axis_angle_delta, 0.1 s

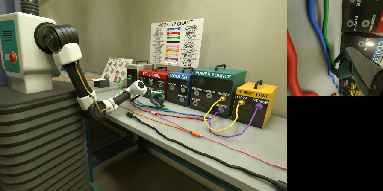R 536 -403 13, 12 -74 -67, 99 15 1, 1, tips 14 36 124, 16 60 125, 7 44 71, -10 40 63, -21 39 57. Base. Camera -378 -811 377, 82 50 -28, 53 -85 3

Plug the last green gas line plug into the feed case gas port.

position: -0.1 0.0 -0.2; rotation: 0.39 0.91 -0.15 0.4; gripper: 0.0; thumb: 0.4 3.3 -1.6; index: 0.7 -3.4 -1.9; middle: 0.0 0.0 -0.3; ring: 0.0 0.0 -0.2; little: 0.1 0.1 -0.2
base: 0.0 0.0 0.0
